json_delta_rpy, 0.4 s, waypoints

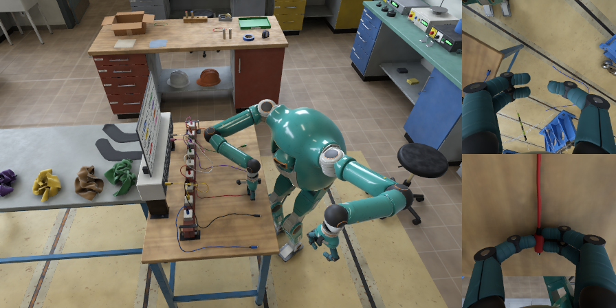R 322 -25 -2, 1 1 -100, -48 -88 -1, 7, tips 0 -13 128, 12 12 129, -12 11 129. L 394 488 270, 0 0 -100, 2 100 0, 24, tips 0 21 129, 12 -20 130, -12 -20 130. Base. Camera 957 740 1300, -39 -59 -70, -83 56 -1

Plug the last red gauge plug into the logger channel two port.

{"right": {"position": {"x": 2.1, "y": -1.0, "z": 36.6}, "rotation": {"roll": 0.1, "pitch": 0.1, "yaw": -1.3}, "grip": 0.00, "thumb": {"thumb_x": 0.0, "thumb_y": 15.3, "thumb_z": -10.0}, "index": {"index_x": 0.0, "index_y": -14.1, "index_z": -8.1}, "middle": {"middle_x": 0.0, "middle_y": -13.4, "middle_z": -6.9}}, "left": {"position": {"x": 0.1, "y": 0.2, "z": -0.2}, "rotation": {"roll": 0.0, "pitch": 0.0, "yaw": 0.1}, "thumb": {"thumb_x": 0.0, "thumb_y": 0.3, "thumb_z": 0.1}, "index": {"index_x": 0.0, "index_y": -0.2, "index_z": 0.0}, "middle": {"middle_x": 0.0, "middle_y": -0.1, "middle_z": -0.1}}, "base": {"forward": 0.1, "left": -0.1, "turn_left": 0.0}}
